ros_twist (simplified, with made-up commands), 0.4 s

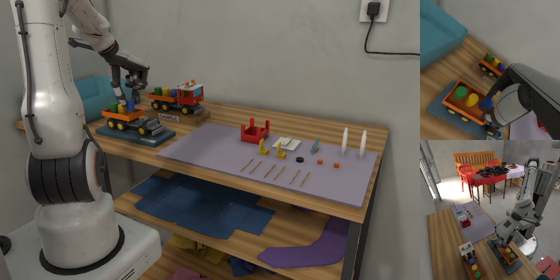R 533 320 132, 0 1 -100, 100 4 0, 13, tips 22 42 176, 22 89 178, 9 64 89, -15 61 79, -31 59 72. Base. Camera -258 -545 465, 76 51 -40, 55 -84 -3

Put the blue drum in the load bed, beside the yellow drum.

twist: {linear: {x: -0.001, y: -0.006, z: 0.000}, angular: {x: 0.00, y: 0.00, z: 0.00}}
gripper: {position: 0.000}
thumb: {thumb_x: -0.003, thumb_y: -0.001, thumb_z: 0.002}
index: {index_x: 0.000, index_y: 0.000, index_z: 0.000}
middle: {middle_x: 0.000, middle_y: 0.000, middle_z: 0.000}
ring: {ring_x: 0.000, ring_y: 0.000, ring_z: 0.000}
little: {little_x: 0.000, little_y: 0.000, little_z: 0.000}
cmd_vel: {linear: {x: 0.000, y: 0.000}, angular: {z: 0.000}}
